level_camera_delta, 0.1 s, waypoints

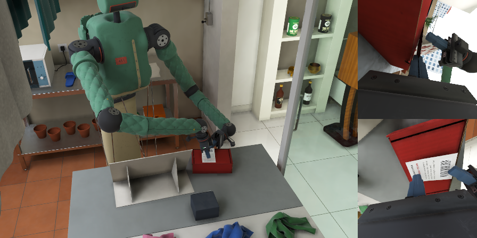R 142 1254 1518, 25 97 0, 1 0 100, 0. L 154 1272 1612, -65 10 -75, 0 -99 -14, 0. Base. Camera 2138, -1 55 84, 100 2 0

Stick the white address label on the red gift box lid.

R500522500499501500501 L501501501501501500499 B500500500
